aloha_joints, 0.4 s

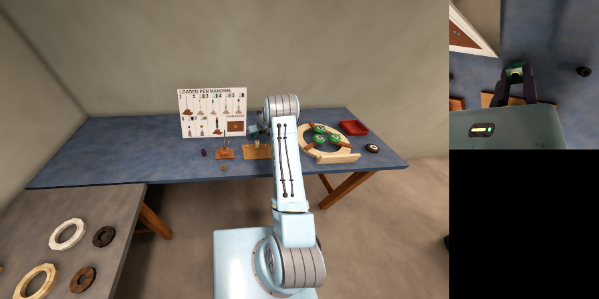R joints 2 54 -13 82 48 32 100, 742 -72 866, 46 16 -87, 30 -95 -1, 21. Torso joints 521. Camera 19 179 1507, 67 -5 -74, -7 -100 0
[0.040, 0.949, -0.223, 1.439, 0.836, 0.563, 1.740, 0.29, 0.521]

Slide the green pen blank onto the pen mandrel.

[-0.058, 0.809, -0.306, 1.539, 0.795, 0.594, 1.842, 0.00, 0.521]
